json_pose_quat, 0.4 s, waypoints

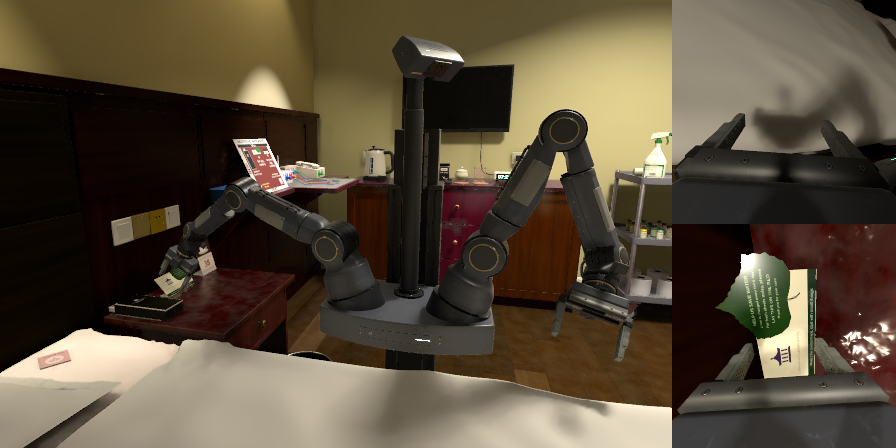R -86 -884 35, 0 -53 -85, 0 85 -53, 89. L 246 399 133, 72 -29 -63, -16 -95 26, 110. Base. Camera 1157 125 559, -94 -28 -21, -28 96 -1
{"right": {"position": [-0.086, -0.884, 0.035], "rotation": [0.001, -0.001, -0.961, 0.276], "gripper": 0.089}, "left": {"position": [0.246, 0.399, 0.133], "rotation": [0.151, 0.903, -0.023, 0.401], "gripper": 0.110}, "base": [0.000, 0.000, 0.000]}

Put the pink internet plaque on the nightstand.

{"right": {"position": [-0.085, -0.880, 0.041]}, "left": {"position": [0.246, 0.400, 0.133]}}
